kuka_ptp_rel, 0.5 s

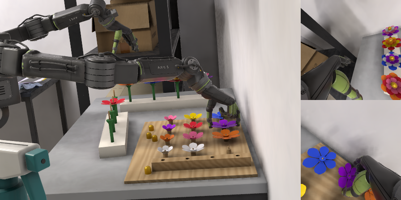R joints 74 57 -79 54 57 -55 48, 601 -578 33, 0 -1 -100, 74 -67 0, 48, tips 15 4 124, 15 90 125, 7 43 75, -10 40 66, -21 40 59. L joints 98 13 -81 64 -116 80 -128, 646 37 236, 0 0 -100, -100 0 0, 96, tips 15 12 123, 21 -106 124, 4 -106 125, -13 -107 122, -28 -104 102. Torso joints 379. Base. Camera -398 -1589 482, 56 79 -24, 80 -59 -10

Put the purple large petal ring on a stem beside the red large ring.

R: PTP_REL {A1 0.10, A2 0.08, A3 0.06, A4 0.00, A5 0.07, A6 -0.10, A7 -0.17}
R: GRIP(29.6)
R: SET_thumb({thumb_x -0.2, thumb_y 3.3, thumb_z -0.1})
R: SET_index({index_x 0.0, index_y -3.9, index_z -0.1})
